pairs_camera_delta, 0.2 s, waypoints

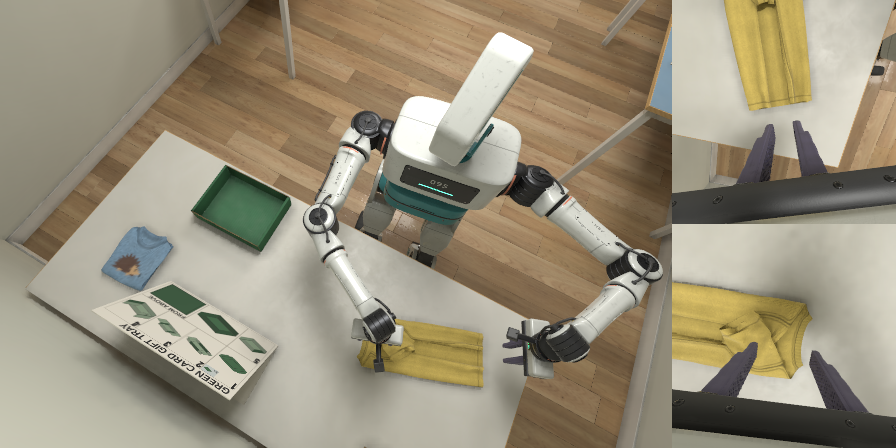R 116 339 1058, 6 41 91, -98 -12 13, 80. L 476 356 985, -4 41 91, 16 -90 41, 28. Base. Camera 1196, 3 -36 -93

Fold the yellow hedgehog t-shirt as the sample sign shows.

R: position x=+0 y=+11 z=+26 rotation rx=+1.1 ry=+0.8 rz=-0.3 | L: position x=+0 y=+0 z=+0 | base forward=+0 left=+0 turn_left=+0.0
